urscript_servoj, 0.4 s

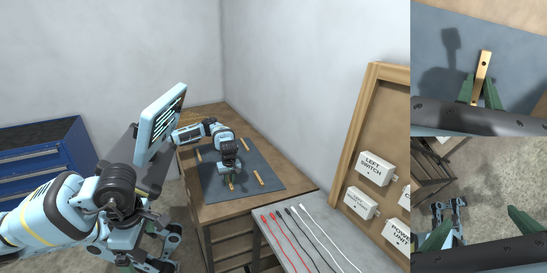R joints 66 137 1 111 144 -105 15, 272 -418 284, 0 0 -100, 0 -100 0, 110. L joints 131 30 -85 106 97 -96 1, 487 101 21, 0 0 -100, -97 -24 0, 21. Torso joints 275. Base. Camera 486 -699 759, -11 86 -50, 99 8 -8
servoj([1.1479, 2.3970, 0.0200, 1.9295, 2.5059, -1.8365, 0.2653]) # right
rq_move(0) # right
servoj([2.2815, 0.5201, -1.4814, 1.8467, 1.6913, -1.6770, 0.0103]) # left
rq_move(207) # left
set_torso([0.275])
set_base([0.000, 0.000, 0.0000])

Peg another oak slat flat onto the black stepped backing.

servoj([2.2756, 0.5203, -1.4847, 1.8491, 1.6834, -1.6723, 0.0119]) # left
rq_move(255) # left
